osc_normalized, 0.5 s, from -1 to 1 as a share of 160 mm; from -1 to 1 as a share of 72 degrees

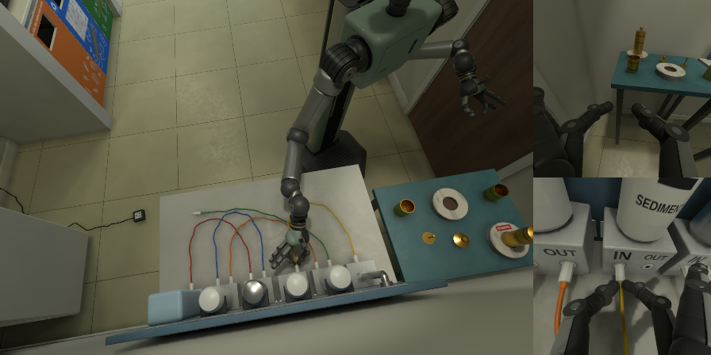R 513 -708 50, 63 -47 -62, -41 -88 25, 2, tips 0 -13 144, 23 95 136, 0 6 146, -23 93 137. L 435 317 131, 89 -31 -34, -34 -94 -2, 26, tips 0 23 145, 23 -102 129, 0 -21 147, -23 -100 132. Base. Camera 574 -815 1138, -36 17 -92, 54 84 -5

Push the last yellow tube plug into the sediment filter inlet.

[0.004, 0.000, 0.017, 0.000, 0.000, 0.000, 0.87, 0.000, -0.060, 0.010, 0.000, 0.024, -0.014, 0.000, 0.093, 0.020, 0.000, 0.038, -0.032, -0.003, 0.001, 0.001, 0.000, 0.000, 0.000, 0.59, 0.000, 0.000, 0.000, 0.000, 0.000, 0.000, 0.000, 0.000, 0.000, 0.000, 0.000, 0.000, -0.003, 0.002, -0.001]
